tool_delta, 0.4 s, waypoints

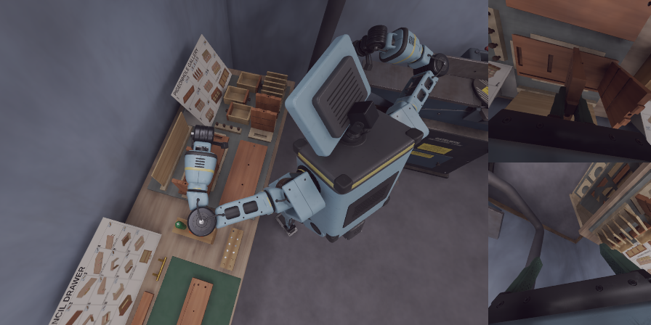R 448 868 871, -24 91 35, -84 -1 -54, 110. L -213 960 434, -20 98 6, -28 0 -96, 16. Base. Camera 1182, -3 92 38, 100 3 0

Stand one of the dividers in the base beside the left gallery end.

R500500500 L478535526500500500484 B500500500
